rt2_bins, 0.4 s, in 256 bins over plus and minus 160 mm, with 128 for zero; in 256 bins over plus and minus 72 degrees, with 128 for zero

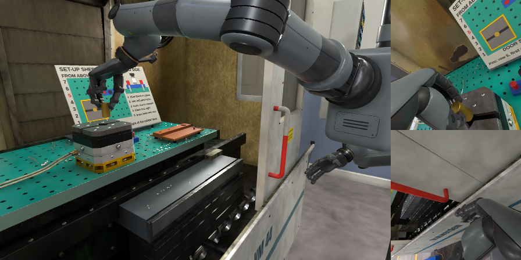R 214 -80 840, -37 92 -8, 78 27 -56, 96, tips 17 -13 122, 29 106 123, 6 107 125, -18 107 121. L 501 641 1127, 1 18 -98, -70 -70 -14, 16, tips 17 -29 123, 25 -62 124, 6 -61 124, -14 -42 57. Base. Camera -202 789 1216, 81 -53 -25, -55 -83 -1

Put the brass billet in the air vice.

0 128 128 128 128 128 128 0 128 128 128 128 128 128 128 128 128 128 128 128 125 136 121 128 128 128 252 128 128 128 128 128 128 128 128 128 128 128 128 128 128 128
